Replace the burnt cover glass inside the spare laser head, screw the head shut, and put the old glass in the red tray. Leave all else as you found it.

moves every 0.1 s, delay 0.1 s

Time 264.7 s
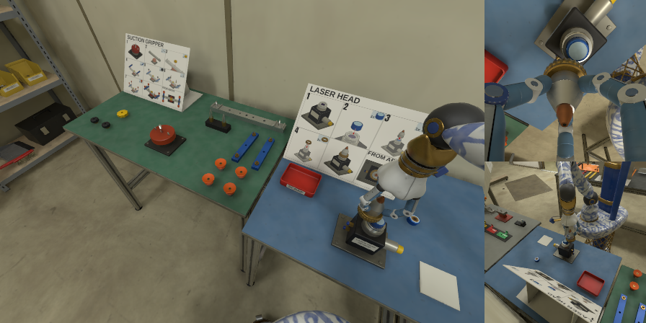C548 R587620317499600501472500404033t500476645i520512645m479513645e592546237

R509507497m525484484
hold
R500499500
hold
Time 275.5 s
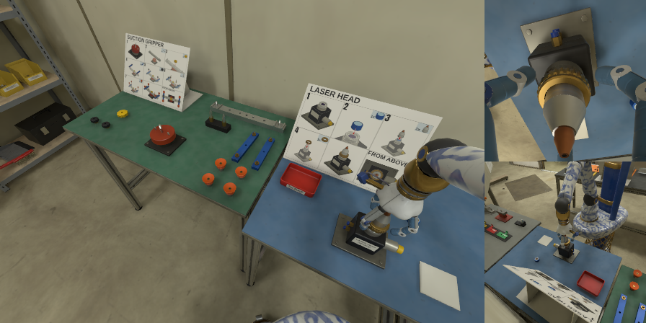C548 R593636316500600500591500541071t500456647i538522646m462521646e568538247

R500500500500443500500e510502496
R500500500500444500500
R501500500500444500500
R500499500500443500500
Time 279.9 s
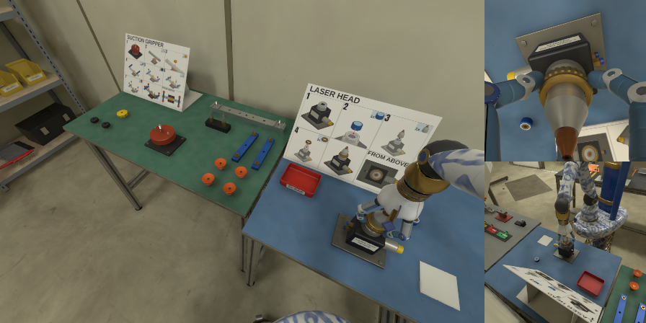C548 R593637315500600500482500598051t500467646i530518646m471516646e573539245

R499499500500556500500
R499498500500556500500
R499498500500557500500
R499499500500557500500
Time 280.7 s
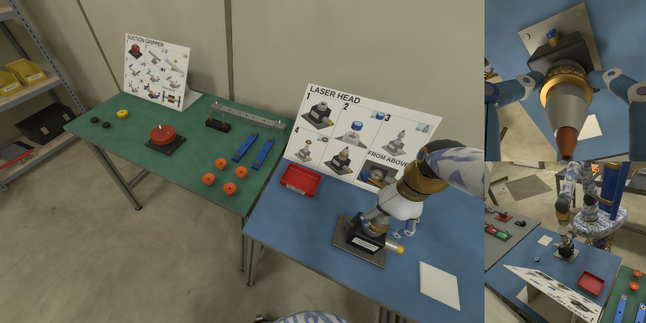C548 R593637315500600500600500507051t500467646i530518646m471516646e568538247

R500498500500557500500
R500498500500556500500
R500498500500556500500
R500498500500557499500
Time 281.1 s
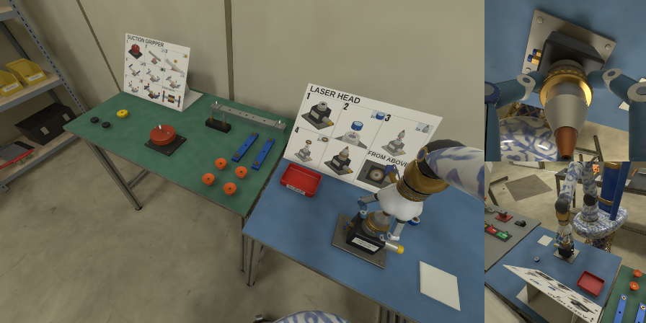C548 R593637315500600500571500430051t500467646i530518646m471516646e565538248

R500498500500557499500
R500498499500555500500i467479482
R501498499500547500500
R501498499500536500500
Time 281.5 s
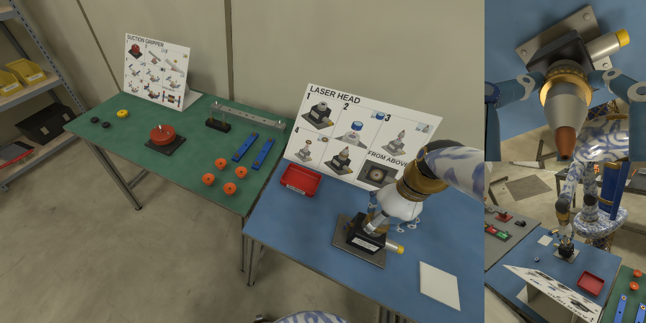C548 R593637315500600500498500400051t500466646i530517646m471516646e563538249

R500498499500521500500
hold
hold
hold
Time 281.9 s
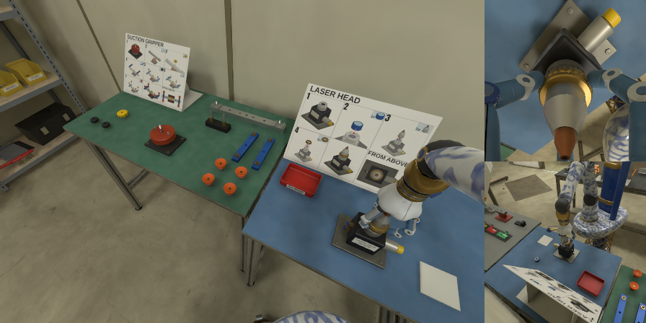C548 R593637315500600500472500404052t500466646i530517646m471516646e562538249

Rt500514495i482489493m517490493
Rt500501500i499500500m501500500
Rt500499500i501500500m499500500
R500498499500500500500t500499500i501501500m499501500
R501499499t500499500i501501500m499501500
R501500500500498500500t500498500i502501500m499501500
R500500500500486500500t500493500i505503500m494504500
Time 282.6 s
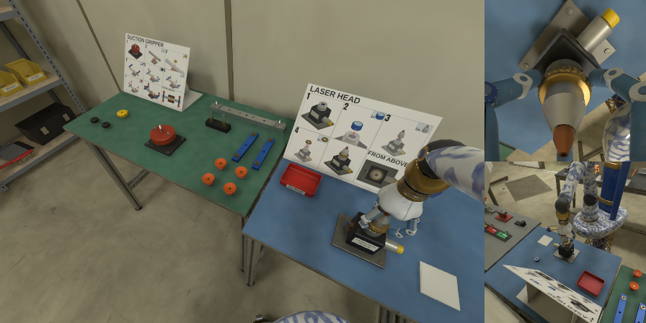C548 R593636315500600500472500404057t500463646i532518646m469518646e562538249

R500500500500472500500t500493500i505503500m493505500
R500500499500458500500t500495500m494504500
R500500500500448500500t500499500m498502500
R500500500500444500500
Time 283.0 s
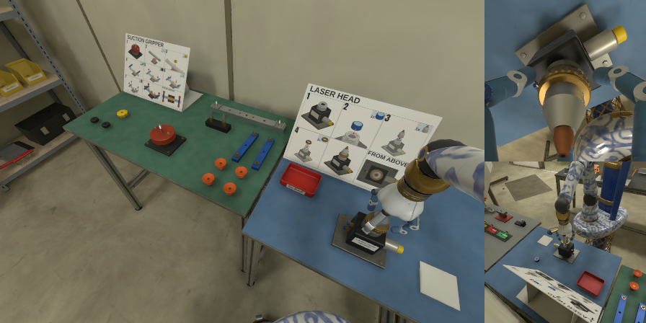C548 R593637315500600500510500400070t500457646i536521646m463522646e563538249

R500500500500444500500e508500496
R500500500500444500500
R501499500501444500500
R500499500501443500500
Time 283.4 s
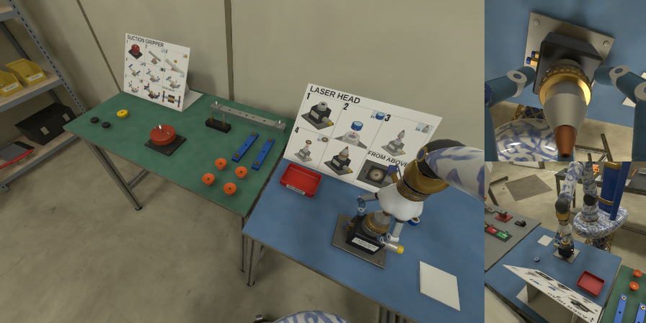C548 R593637315500600500580499440071t500457646i537521646m462522646e565538248

R500500500500443500500
R500500500500443500500
R500500500500444500500
R500500500500444500500
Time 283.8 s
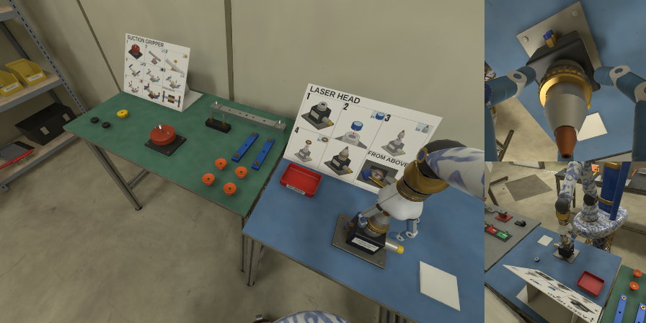C548 R593637315501600500598499521071t500457646i537521646m462522646e567538247

R500500500500443500500
R500500500500443500500
R500500499500444500500
R500500500500444500500
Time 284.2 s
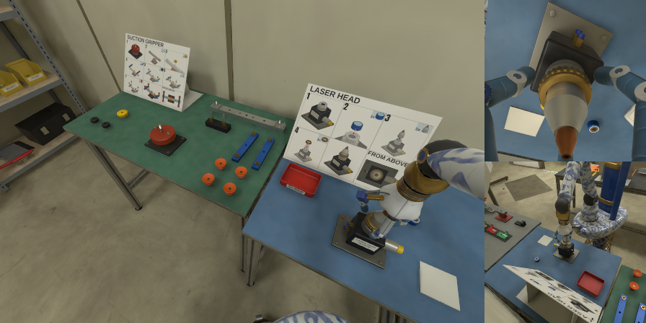C548 R593637315501600501549499587071t500457646i537521646m462522646e570538246

R500500500500443500500
R500500500500443500500e512503496
R500499500500444500500
R501499500500444500500
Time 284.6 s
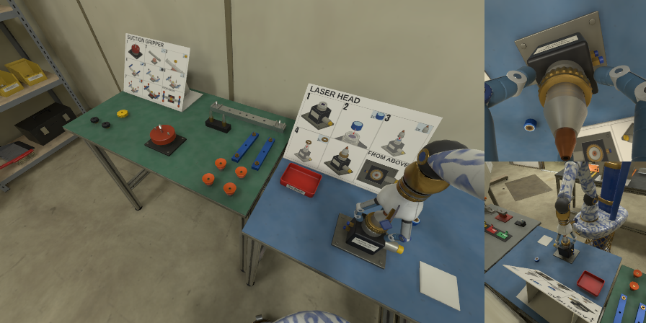C548 R593637315500600500467500594071t500457646i537521646m462522646e574539244

R500500500500443500500
R499500500500443500500
R500500500500443500500
R500500500501444500500
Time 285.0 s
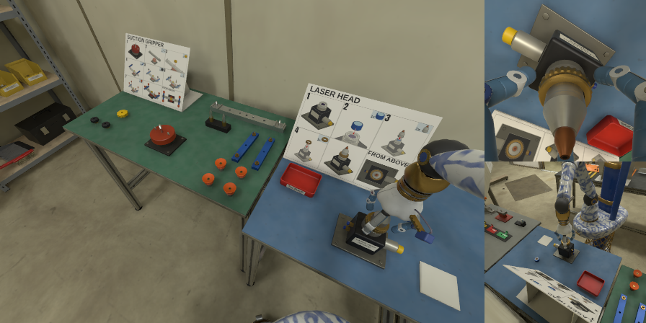C548 R593637315500600500408500538071t500457646i537521646m462522646e578540243

R500500500501444500500
R500500500500443500500e520508495
R500500500500443500500
R500500500501444500500
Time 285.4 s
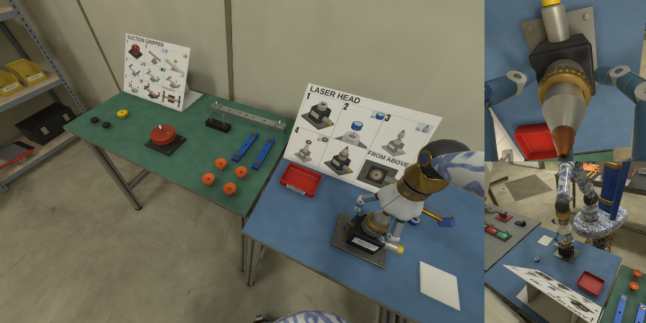C548 R593637315500600500410500456071t500457646i537521646m462522646e585543241

R500500500501446500500
R500500500500453500500
R500500500500463500500e520513497
R500500500500480500500
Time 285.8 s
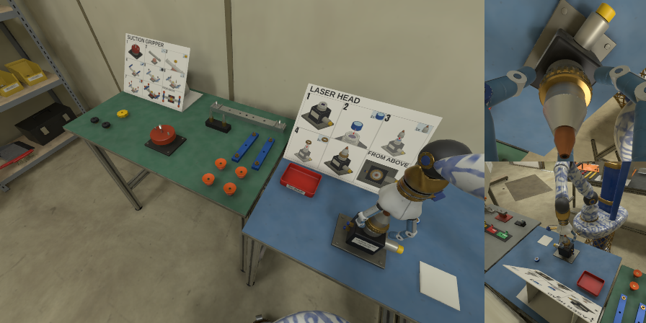C548 R593637315500600500468500405071t500457646i537521646m462522646e593548239

R500500500500493500500
hold
hold
R500500499500501500500t500502500i498499500m502498500
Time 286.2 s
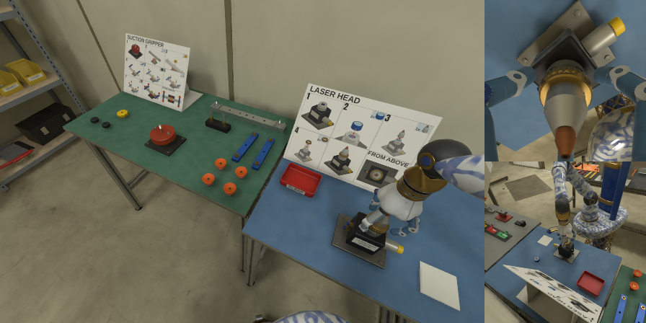C548 R593637315500600500486500401071t500457646i537521646m462522646e597550238

Rt500508500i493496500m507495500
R500500500500501500500t500512500i490494500m510494500
Rt500502500i497498500m503498500
R500500500500501500500t500511497i486492496m514492496
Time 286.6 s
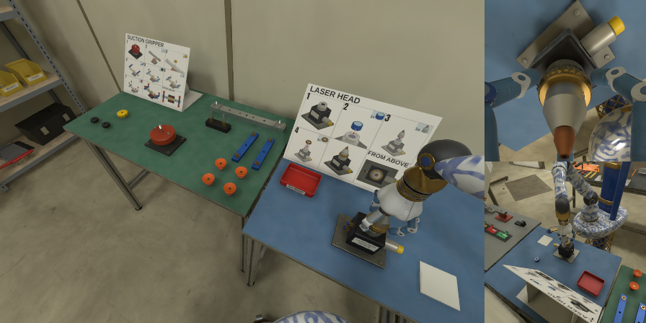C548 R593637315500600500485500401058t500463646i532518646m468519646e597550238

R500500500500503500500t500520493i474485488m525485489
R500499500500515500500t500528488i466480481m534481482
R500499500500528500500t500526489
R500499500500541500500i467482482
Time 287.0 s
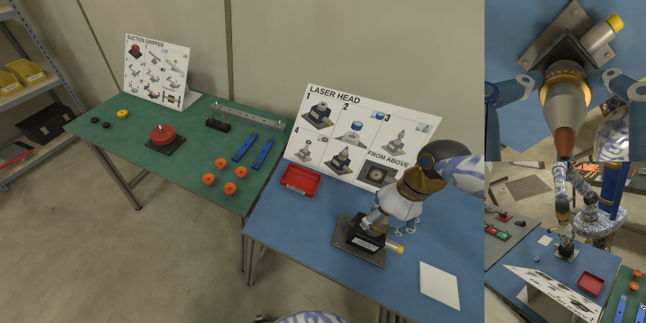C548 R593637315500600500476500403052t500466646i530517646m471517646e596549239

R500499500500551500500i466482482m531481483
R500499499500555500500
R500499499500556500500
R500499500499556500500
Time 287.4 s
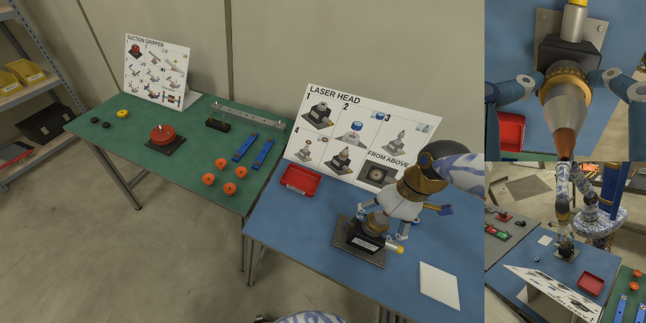C548 R593637315500600500419500442052t500467645i530516646m471517646e588544240

R500499500499555500500
R500499500500555500500
R499499500500556500500
R499499500499556500500
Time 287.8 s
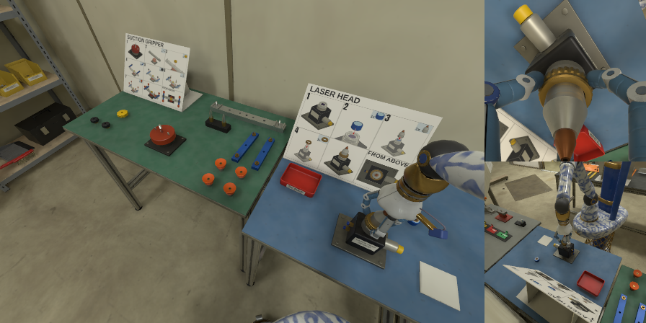C548 R593637315500600500402500521052t500467645i530516646m471517646e580541243

R500499500499556500500e491498503
R500499500500556500500
R500499500500555500500
R499499500500555500500
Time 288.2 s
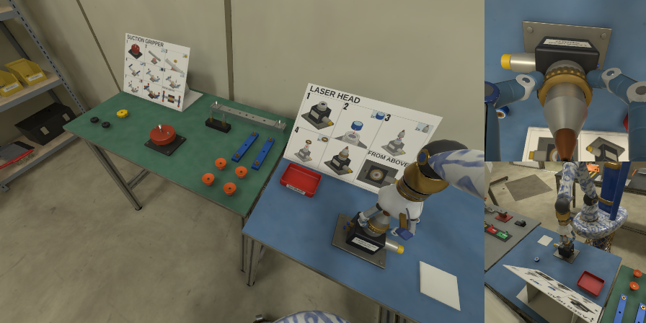C548 R593637315500600500450500587052t500466645i530516646m471517646e575540244

R499499500500556500500i466483482m532482483
R500499500500556501500
R500499500500556501500
R500499500499555500500
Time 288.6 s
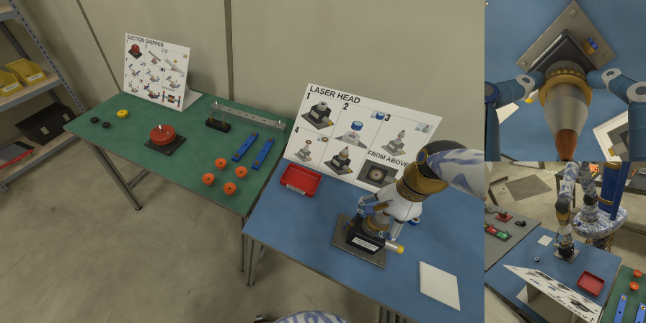C548 R593637315500600500530500595052t500467645i529517646m470517646e571539246

R500499500499555500500
R500499500500556500500
R500499500500556500500
R500499500500556500500
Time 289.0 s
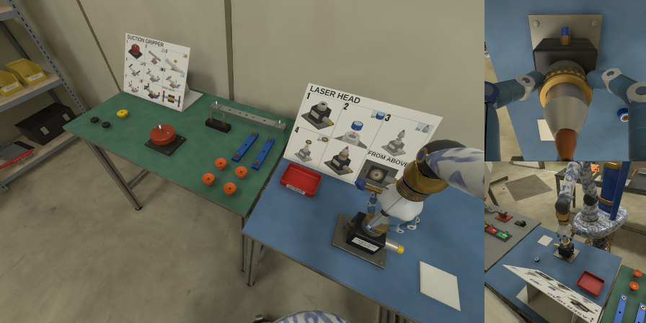C548 R593637315500600500591500542052t500467645i529517646m471517646e568538247

R500499500500556500500
R500499499500555500500
R500499499500555500500
R500499499500556500500e498499500
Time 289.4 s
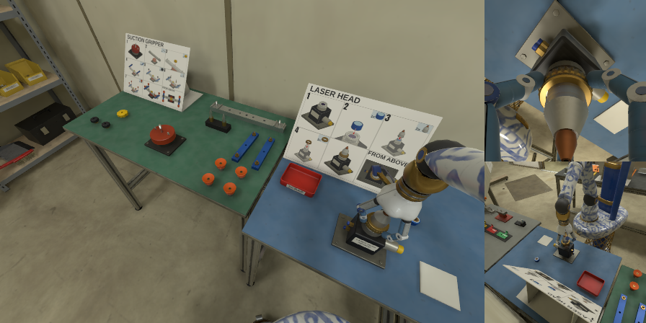C548 R593637315500600500592500462052t500466645i529517646m471517646e566538248

R500499500500555500500
R500499499500549500500
R500499499500542500500
R500499499500534500500
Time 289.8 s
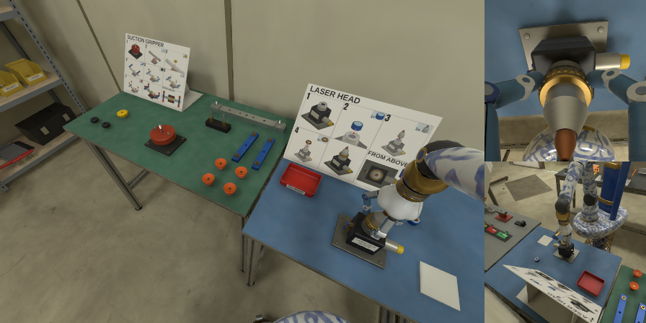C548 R593637315500600500538500407052t500466645i530516646m471517646e564538249

R500499499500526500500
R500499500500520500500t500525490i464486482
R500499500500516500500
R500499499500511500500
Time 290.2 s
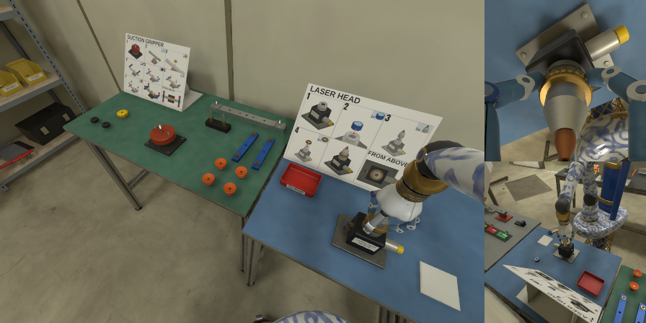C548 R593637315500600500497500400052t500467645i531515646m472518646e563538249

R500499499500508500500i463488482m529478483
R500499499500506500500
R501499499500506500500i461490482m527476483
R500500500500500500500
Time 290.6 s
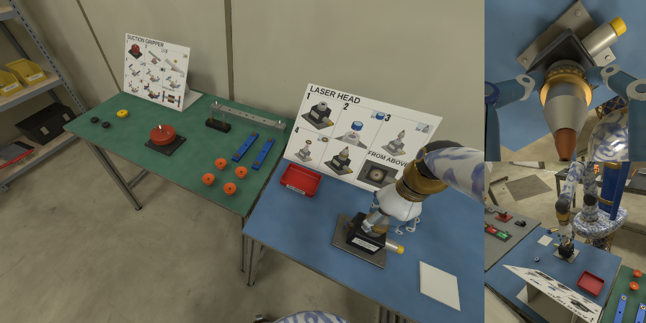C548 R593637315500600500486500401052t500467645i532513646m474521646e563538249

Ri460492482m526474483
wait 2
Ri460492481m527473482
Rt500524491i461491482m527475483
Rt500512496i482493494m514488494
Rt500499500i500500501m501500500
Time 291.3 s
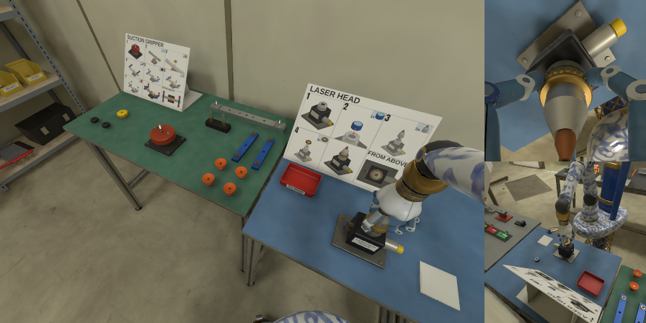C548 R593637315500600500488500401052t500467645i532514646m473520646e563538249

Ri501501500m499500500
R500500500500502500500t500499500m498500500
Rt500499500i500502500m498500500
Rt500497500i501502500m497501500
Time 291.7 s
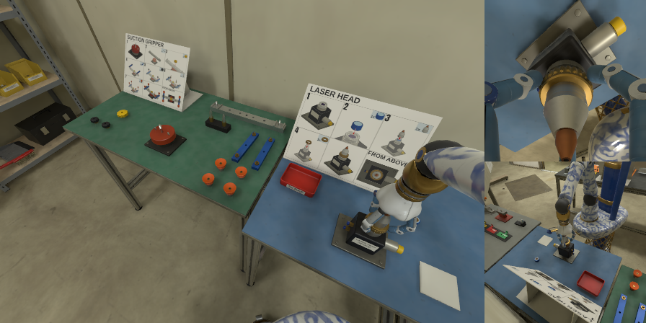C548 R593637315500600500486500401057t500464646i535514646m471521646e563538249

R500496499t500496500i502502500
R500491499t500497500i502502500
R500486500t500499500i501502500m497500500
R500483500t500499500i500503500m497499500
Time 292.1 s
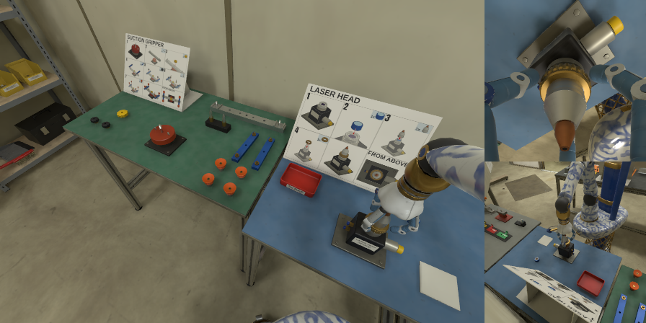C548 R593635315500600500486500401062t500461646i536516646m469522646e562537249

R500479500t500499501m497499501
R500476500i500503500m498499501
R507471502500497500500i500502500m498499500
R517466505500492500500m499499500
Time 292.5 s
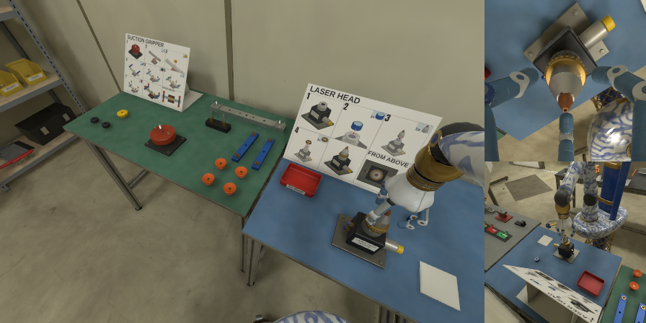C548 R593625315500600500486500401065t500460647i536520646m465521647e561536246

R531470509499489500500t500499500
R544481513499487500500
R552492515500486500500
R554498515500486500500
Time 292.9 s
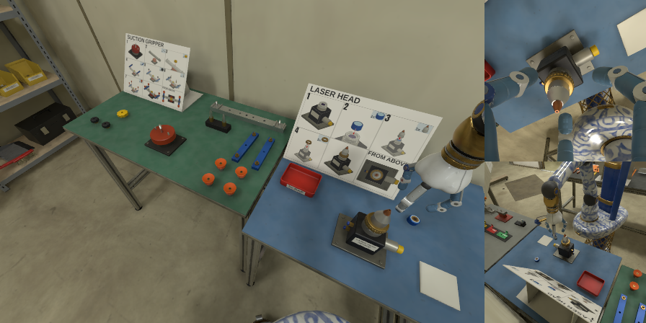C548 R608614319500600500503500400066t500459647i536520646m465521647e565538249

R554503515500486500500
R553509516500486500500
R549520514501487499500
R543531512501487499500
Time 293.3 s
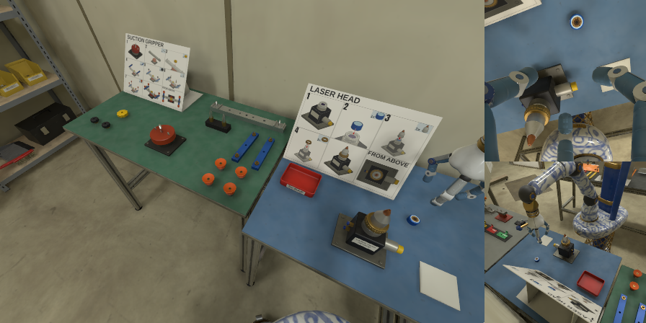C548 R630616326499600499523500403066t500459647i536520646m465521647e579548261

R532541509501486499500
R520550506501486499500
R509554503501486499500
R503554501500487499500
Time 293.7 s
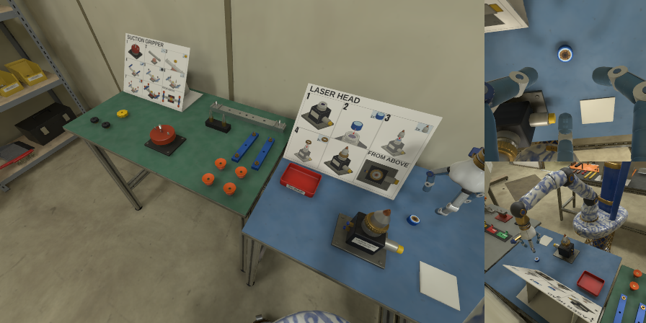C548 R642635329499600500542500409066t500459647i536520646m465521647e590559267

R500546500500489499500e510510502
R499534500501492500500
R499520499501495500500
R500508500
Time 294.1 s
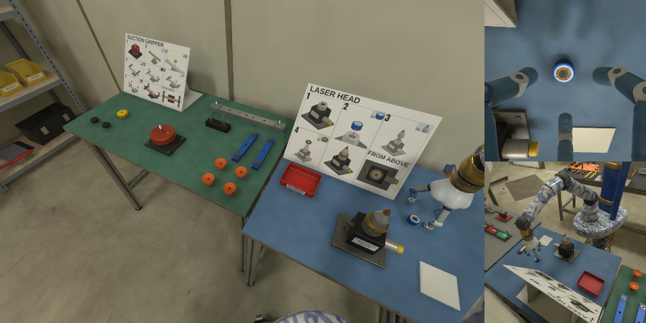C548 R642652329499600500555500416066t500459647i536520646m465521647e594564269

hold
hold
R499502500t500501500
R499510501t500505500i496498500m504497500
R499519501
